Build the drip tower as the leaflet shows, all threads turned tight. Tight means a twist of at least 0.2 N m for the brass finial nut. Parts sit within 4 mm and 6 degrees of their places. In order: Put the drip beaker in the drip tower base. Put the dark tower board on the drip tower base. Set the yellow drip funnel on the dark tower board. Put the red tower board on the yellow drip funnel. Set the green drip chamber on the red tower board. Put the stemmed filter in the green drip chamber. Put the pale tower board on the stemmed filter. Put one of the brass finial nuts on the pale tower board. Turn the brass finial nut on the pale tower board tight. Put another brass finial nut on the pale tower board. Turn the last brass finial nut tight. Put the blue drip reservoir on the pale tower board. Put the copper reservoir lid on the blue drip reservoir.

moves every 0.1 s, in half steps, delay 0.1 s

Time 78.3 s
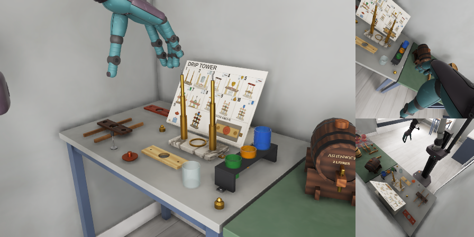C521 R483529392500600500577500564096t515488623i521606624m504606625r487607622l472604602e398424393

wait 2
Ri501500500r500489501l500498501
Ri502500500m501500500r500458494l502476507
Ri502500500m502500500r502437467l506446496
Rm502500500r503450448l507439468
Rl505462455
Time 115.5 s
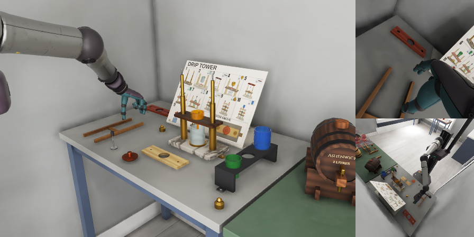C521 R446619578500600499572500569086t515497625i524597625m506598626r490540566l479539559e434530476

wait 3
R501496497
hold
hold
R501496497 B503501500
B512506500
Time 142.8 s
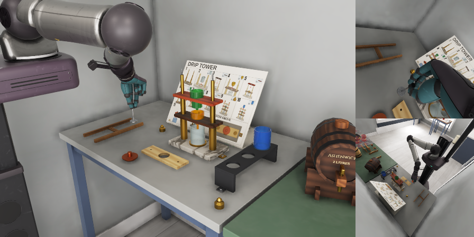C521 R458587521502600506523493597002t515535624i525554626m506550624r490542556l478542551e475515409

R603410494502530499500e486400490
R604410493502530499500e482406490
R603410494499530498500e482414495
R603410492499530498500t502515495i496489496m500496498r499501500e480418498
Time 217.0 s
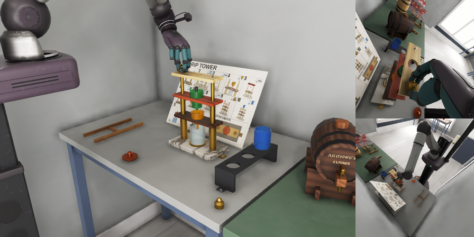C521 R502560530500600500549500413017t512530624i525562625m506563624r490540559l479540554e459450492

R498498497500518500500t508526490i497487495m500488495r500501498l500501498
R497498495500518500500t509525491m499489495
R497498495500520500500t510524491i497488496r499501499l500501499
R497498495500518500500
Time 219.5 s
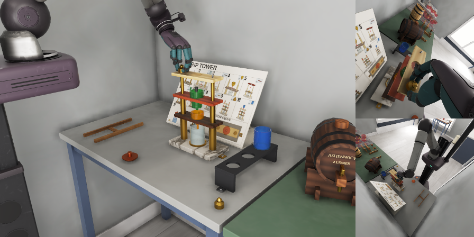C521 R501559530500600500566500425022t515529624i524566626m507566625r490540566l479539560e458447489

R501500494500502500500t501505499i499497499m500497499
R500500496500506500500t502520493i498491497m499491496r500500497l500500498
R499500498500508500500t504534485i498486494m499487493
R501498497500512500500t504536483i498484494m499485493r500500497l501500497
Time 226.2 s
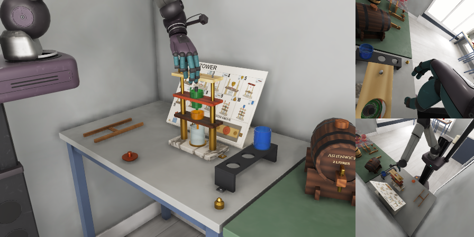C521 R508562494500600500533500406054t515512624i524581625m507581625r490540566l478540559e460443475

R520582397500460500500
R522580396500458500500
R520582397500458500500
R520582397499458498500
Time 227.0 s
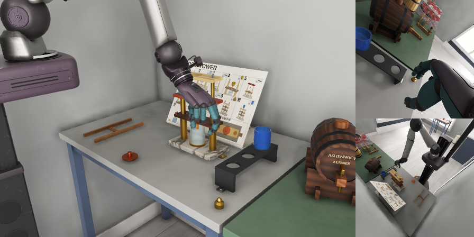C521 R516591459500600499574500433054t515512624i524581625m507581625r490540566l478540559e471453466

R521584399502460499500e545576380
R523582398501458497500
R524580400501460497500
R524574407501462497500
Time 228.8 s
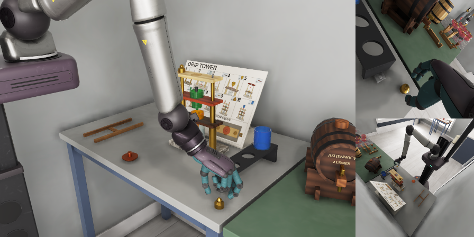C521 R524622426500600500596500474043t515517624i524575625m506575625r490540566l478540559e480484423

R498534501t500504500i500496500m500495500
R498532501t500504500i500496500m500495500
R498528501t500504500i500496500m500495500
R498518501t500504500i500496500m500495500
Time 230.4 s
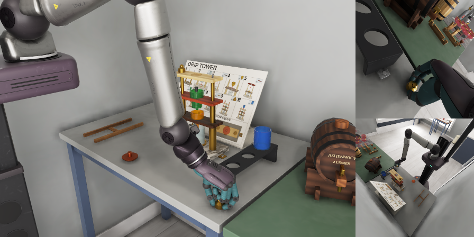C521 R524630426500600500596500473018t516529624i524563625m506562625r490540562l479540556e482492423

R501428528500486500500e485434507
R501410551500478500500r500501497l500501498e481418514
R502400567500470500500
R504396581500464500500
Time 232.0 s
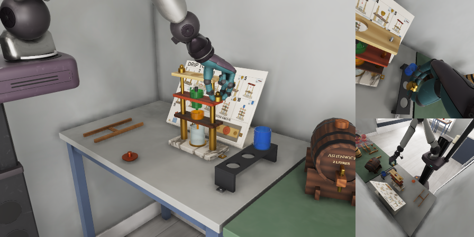C521 R528568476500600499587500549018t515528624i523562625m506562625r490542556l478542551e460445433

R497422604500458500500
R495438605500460500500
R493456597501464502500
R492472578503472501500
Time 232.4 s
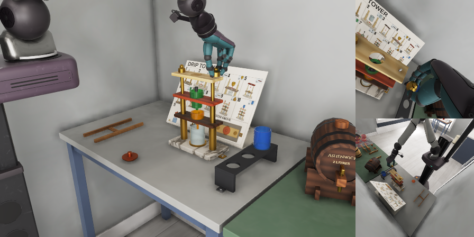C521 R528554493500600499572500569018t515529624i523562625m506562625r490542556l478542551e457444433

R492484555503480501500
R493492530
R495496515500494500500
R498498504
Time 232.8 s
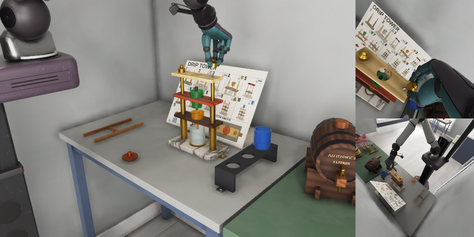C521 R528551505500600500562500579018t515529624i523562625m506562625r490542556l478542551e460446434

hold
Rt499521493r500501500
hold
hold
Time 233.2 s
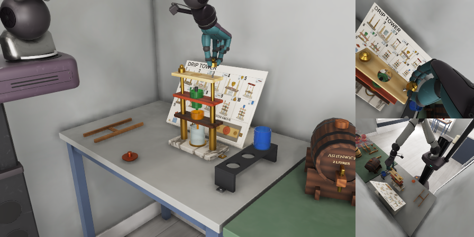C521 R528551505500600500561500579018t515529624i523562625m506562625r490542556l478542551e461446434

R497498499
R496498500
hold
hold
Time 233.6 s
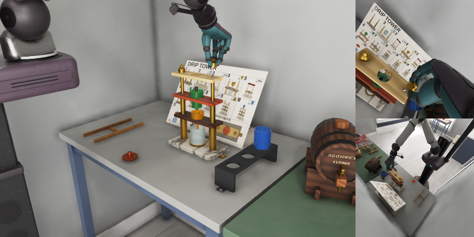C521 R527551505500600500561500579018t514528624i523562625m506562625r490543556l478542551e461446434

hold
R497510499
R496522498
R496532498t502521493
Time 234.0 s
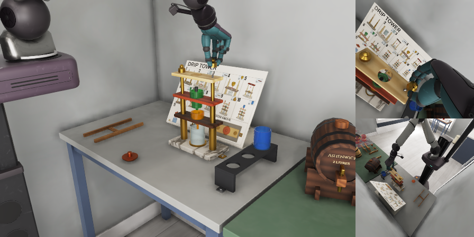C521 R527551505500600500561500579018t514528624i523562625m506562625r490543556l478542551e461446434

R497530499
R497526499
R497518499
R497514499
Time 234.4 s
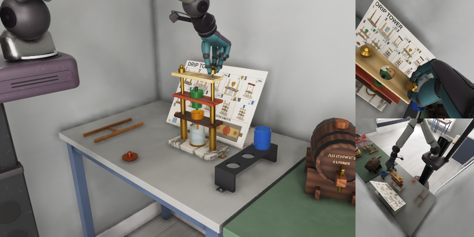C521 R527557505500600500561500579018t514528624i523562625m506562625r490543556l478542551e463448435

R497512499
hold
R497504499
hold
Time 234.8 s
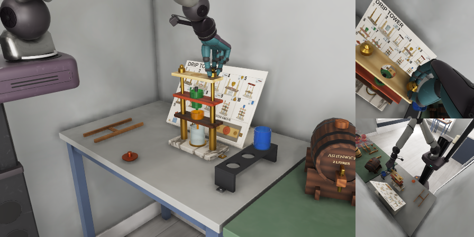C521 R527559505500600500561500579018t514528624i523562625m506562625r490543556l478542551e464450435

hold
R497500499500514500500t502523493m500488495
R497500499500528500500
R497500499500546500500
R497502499500558500500
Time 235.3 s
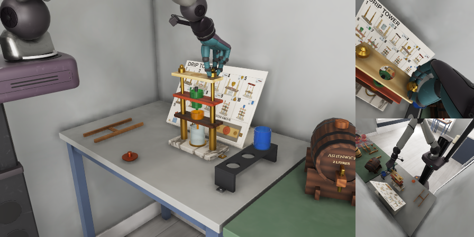C521 R527559505500600500568500573018t514528624i523562625m506562625r490543556l478542551e464447438

R497500499500564500500
R497500499500566500500
R497500499499564498500
R496500498499564498500
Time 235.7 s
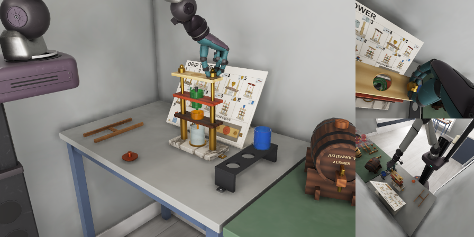C521 R527559505499600500590500544018t513528624i523561625m506562625r490543556l478542551e457438462

R496500498499564498500
R497500499500566500500
R497500499498566501500t504522493
R497500499498566501500e427556655
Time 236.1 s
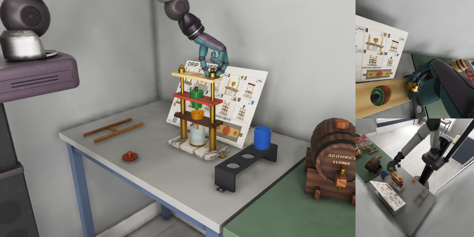C521 R527559505500600501600500507018t513528624i523562625m506562625r490543556l478542551e446438490

R497500499497576499500
R497500499499598498500e420614666
R498498501499620498500
R498498501499634498500
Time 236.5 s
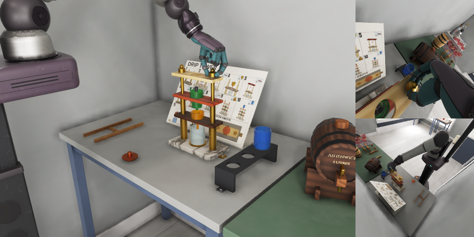C521 R527559505499600501591501460018t515528624i523562625m506561625r490543556l478542551e433450516

R498498501499638498500
R499498503497638499500
R499498503498628501500
R498498501498606501500
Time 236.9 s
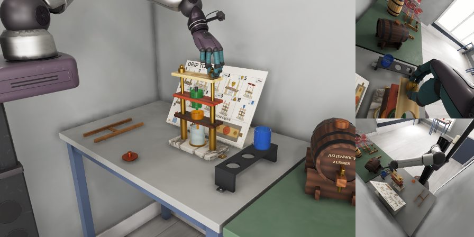C521 R527559505500600500534500406018t515528624i523562625m506562625r490543556l478542551e430474534

R498498501500576500500t502521494m500488495
R498498501500542500500t502520494
hold
Rt502519494i499490497m499489495
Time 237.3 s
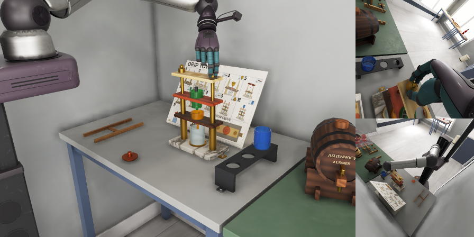C521 R527559505500600499492499400019t515529624i524562625m507562626r490543556l478542551e440483534

Rt502518494i499491497
Rt502518495
Rt501510498i499495499m500494498
R498500501503496501500t500501500i499499500m500499500
R498500501503492501500t500498500i500502500m500502500
R500500500500490500500t500496500i500503500m500503500
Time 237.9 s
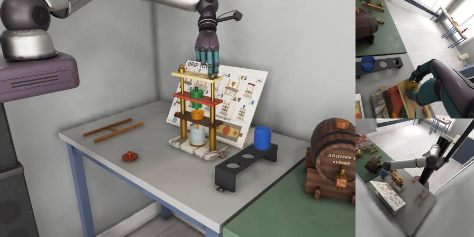C521 R527559505500600500492500400021t515528625i524564626m506564626r490543556l478542551e441483533

R500500500500478500500t500494499i500505499m500507499r500499502l500499501
R500500500500452500500t500496500i499505500l500498504
R499498498500422500500r500498506l501497504
R498498497500392500500i500501500m500501500r500499504l501499505
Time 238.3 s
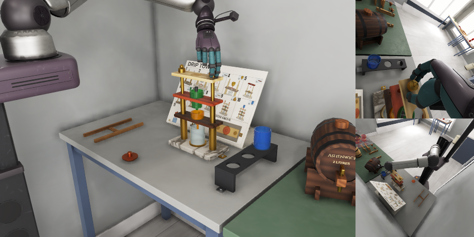C521 R527559506500600500511500401032t515523624i524570625m506571625r490542558l478540553e438481534

R498498497500374500500t500501500m500499500
R498500497500364500500r500500502l500500503
R497500495500366500500r500500502l501499502
R498500494499376498500r500500502l500500502
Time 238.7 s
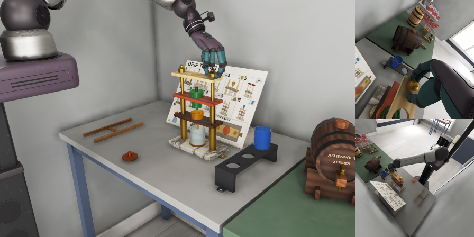C521 R527559506499600500575501433031t515524624i524570625m506570625r490541563l478539558e428466531

R500500496501388497500r500500502
R499498498501404497500r500500502l500500501
R500494500502418499500
R500494500502430499500
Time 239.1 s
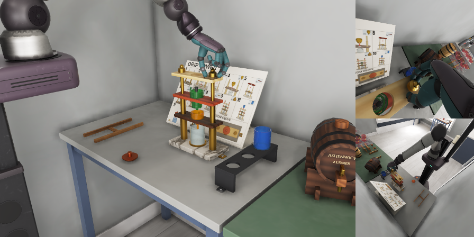C521 R527560505499600499600501492031t515524624i524570625m506570625r490541565l478539559e438445508

R502496499502436499500
R501496497502438499500
R501496497502436499500
R501496497503436501500
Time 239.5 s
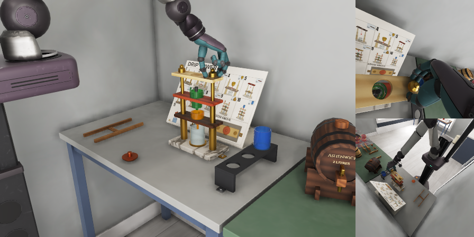C521 R527560505500600499595501530031t515524624i524570625m506570625r490541565l478539560e450437482

R501494497503446501500
R502494496504466500500i499500500
R501494497
hold
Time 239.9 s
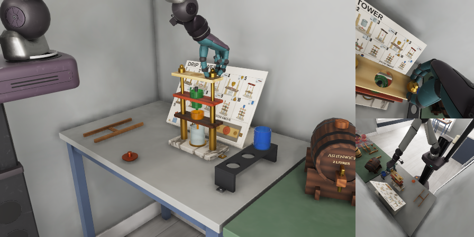C521 R527559505500600500583500556031t515524624i524570625m506570625r490541565l478539560e458440457

R497498499500500500500
hold
hold
hold
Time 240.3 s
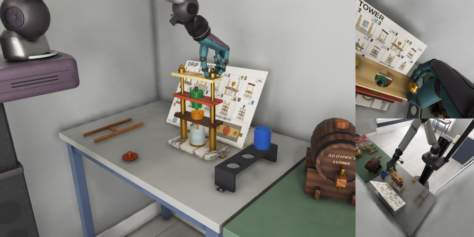C521 R527559505500600500582500557031t515524624i523570625m506570625r490541565l478539560e459440454

R499500498t500505500i501496500m500495500
R501500497
R501500497500502500500t500505500i500496500m500495500
R499498498500504500500t500499500i500496500m500495500
R499498498500510500500t500499500i500496500
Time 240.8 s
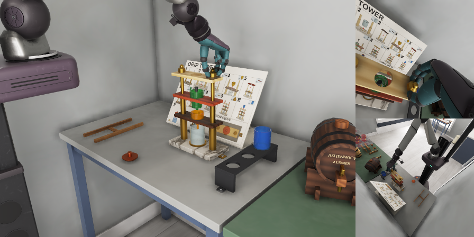C521 R527559505500600500582500557024t515527625i524566625m506565625r490541565l478539560e459440454

R497500499500518500500t500507499i500499500m500498499
R496500498500534500500t502521494i499493498m500492496r500500498l501501498
R496500498500548500500t503532488i498488495m499487493r500500497
R497498499500558500500t504533486i497485494m499485493l501501497
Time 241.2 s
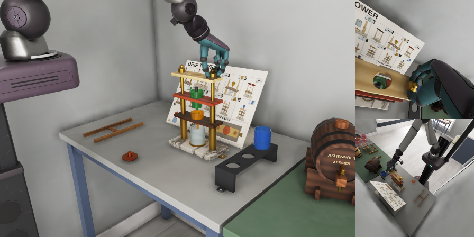C521 R527559505500600500588500548020t515529624i524563625m506563625r490541565l478539559e457438462

R500498500499562498500t504533486i497483494m499483493r500500497
R500496500499562498500i497484494r500500497l500500498
R499496498499562498500t505532487m500484493l500500498
R499498498500568500500t504529488i498486495m500486493r500500497l500500498
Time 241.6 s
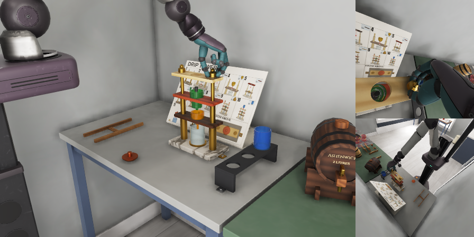C521 R527560505499600500599501515017t514530624i524563625m505562625r490541561l479540556e447438488

R501498497500582500500t504526490i498487496m500487494l500501498e418578670
R501496497497596499500t503523491i498489496m500489495r500501497l500501498
R502496499497612499500t502522493i498490497m500490496l500501498e425632658
R500496500497624499500t502521493r500501498l500501498
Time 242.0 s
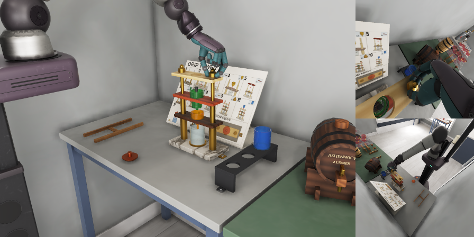C521 R527560505499600501595501470018t515530624i524563625m506562625r490541558l478541553e434449515

R500496500499634498500r500501499
R502496499499638498500t503520493m500490496r500501499
R502496499499640498500r500501499
R501496497498638501500t503521493m500489495
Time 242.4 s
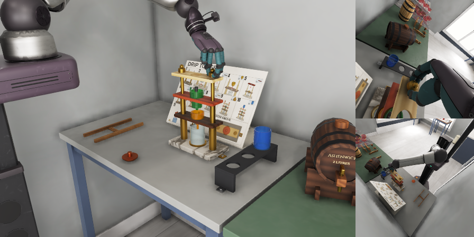C521 R527559505500600501548501412018t514530624i524563625m506563625r490542556l478542551e430473534

R501496497499622503500t503522492i498488496m499487494
R501496497501600502500
R500496496501566502500
Rt504523492
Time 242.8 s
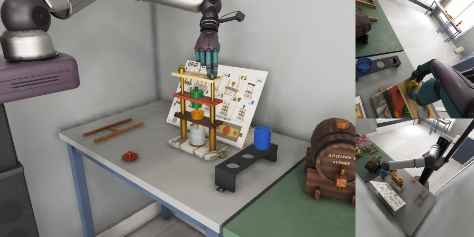C521 R527559505501600499476499403018t514530624i524564625m505563625r490543556l478542551e445485532

Ri498487496
Ri498487495
Rt502524492
Rt502521493i498488496m500489495
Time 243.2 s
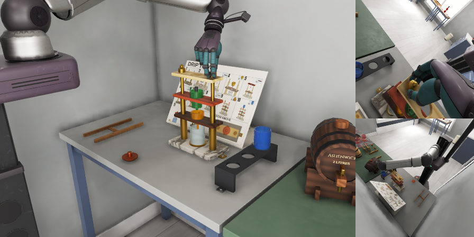C521 R527559505500600499462500408018t515530624i524564625m505563625r490543556l478542551e449486530

R501496497500498500500t501510497i499495498m500495498
R501496497500496500500t500499500i500501500m500501500
R499496498500492500500t500498500i500503500m500503500
R499496498502490499500t500496500i500504500m500504500
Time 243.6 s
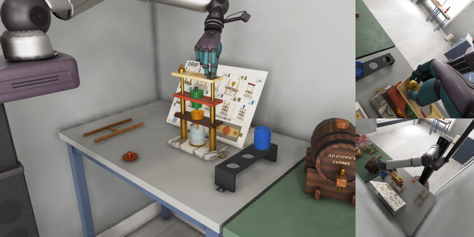C521 R527559505500600500463499407021t515528624i524565625m505564625r490543556l478542551e449486530

R499498498502472499500t500495500i500505500m500505500r500498502l500499501
R501500497500448500500t500496500m501504500r500498506l501498505
R498500497500416500500t500498500i500501500r500500505l500499503
R499500498500388500500r500499503l501498504e410452526
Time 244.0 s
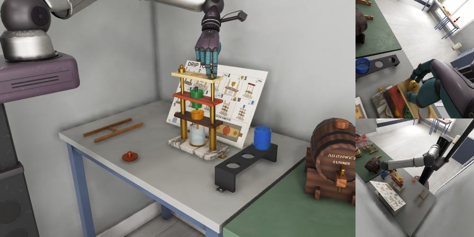C521 R527559505500600500483500401031t515524624i524570625m506569625r490541560l478540554e445484531

R496498498500370500500r500500502l501498503
R498498497499362498500r500500502
R498498497499360498500r500500502l500500502
R500500496499360498500r500500502
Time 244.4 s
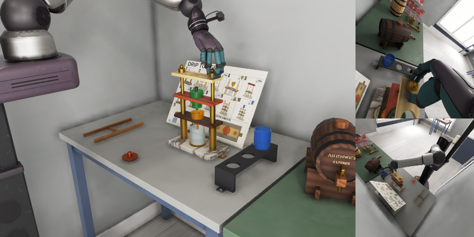C521 R527559505499600501555501416031t515524624i524570625m506570625r490541563l479538558e431473534

R498500497499374498500r500500502
R498500497501392497500r500500502l500501501
R498500497502408499500
R499498498502418499500
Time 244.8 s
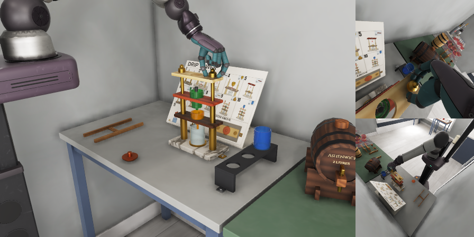C521 R527560505499600500597501474031t515524624i524570625m506570625r490541565l478539559e433451517

R499496498502426499500
R500496500502432499500
R500496500502436499500
R500496500502438499500i500501501
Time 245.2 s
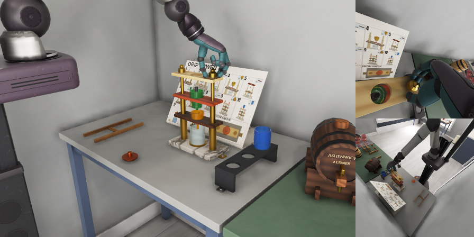C521 R527560505499600499598501518031t515524624i524569625m506570625r490541566l478539559e446439490

R499496498502438499500
R499496498503436501500
R501496497503442501500
R502496496503462501500
